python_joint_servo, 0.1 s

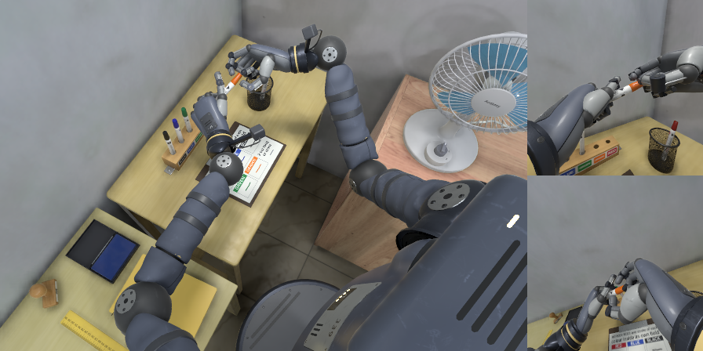R joints 28 20 16 99 69 -80 32, 594 -239 262, 12 91 -40, 99 -10 5, 14, tips 17 27 107, 17 67 108, 6 44 71, -10 40 65, -21 39 59. L joints 60 1 -82 77 -25 -43 125, 628 -226 187, 45 -73 -52, -82 -11 -57, 0, tips 60 -95 83, 22 -43 54, 5 -46 63, -12 -44 55, -30 -43 49. Torso joints 641. Base. Camera 192 112 869, 28 -34 -90, -72 -70 4
right.servo_j([0.493, 0.345, 0.278, 1.734, 1.204, -1.396, 0.560])
right.gripper.move(0.014)
right.move_thumb(0.017, 0.027, 0.107)
right.move_index(0.017, 0.067, 0.108)
right.move_middle(0.006, 0.044, 0.071)
right.move_ring(-0.010, 0.040, 0.065)
right.move_little(-0.021, 0.039, 0.059)
left.servo_j([1.045, 0.009, -1.424, 1.337, -0.434, -0.745, 2.188])
left.gripper.move(0.000)
left.move_thumb(0.060, -0.095, 0.083)
left.move_index(0.022, -0.043, 0.054)
left.move_middle(0.005, -0.046, 0.063)
left.move_ring(-0.012, -0.044, 0.055)
left.move_little(-0.030, -0.043, 0.049)
torso.move(0.641)
base.move(0.000, 0.000, 0.000)

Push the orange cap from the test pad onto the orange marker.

right.servo_j([0.486, 0.334, 0.267, 1.727, 1.213, -1.401, 0.556])
right.gripper.move(0.013)
right.move_middle(0.006, 0.044, 0.077)
right.move_ring(-0.010, 0.040, 0.066)
right.move_little(-0.021, 0.039, 0.060)
left.servo_j([1.067, -0.008, -1.432, 1.342, -0.381, -0.772, 2.142])
left.move_thumb(0.060, -0.095, 0.084)
left.move_index(0.023, -0.045, 0.054)
left.move_middle(0.005, -0.049, 0.059)
left.move_ring(-0.012, -0.045, 0.053)
left.move_little(-0.030, -0.044, 0.049)
